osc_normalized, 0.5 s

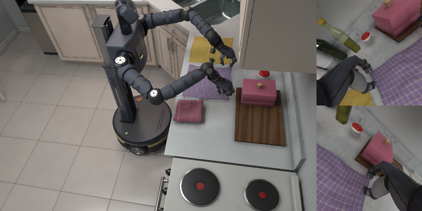R 691 -240 950, 0 0 -100, 100 2 0, 31, tips 15 24 124, 24 70 125, 6 70 125, -10 40 66, -21 39 59. L 685 0 955, -1 0 -100, -100 1 1, 31, tips 15 -23 124, 24 -70 125, 6 -70 125, -10 -40 66, -22 -39 59. Base. Camera 710 -1360 2196, -24 60 -77, 96 24 -11

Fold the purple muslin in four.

[0.041, 0.002, -0.113, 0.000, 0.000, 0.000, 0.35, 0.000, 0.000, 0.000, 0.000, 0.000, 0.000, 0.000, 0.000, 0.000, 0.000, 0.000, 0.000, 0.000, 0.000, 0.000, 0.063, 0.002, -0.139, 0.001, -0.002, 0.047, 0.34, 0.000, 0.000, 0.000, 0.000, 0.000, 0.000, 0.000, 0.000, 0.000, 0.000, 0.000, 0.000, 0.000, 0.000, 0.000, 0.000, 0.000, 0.000]
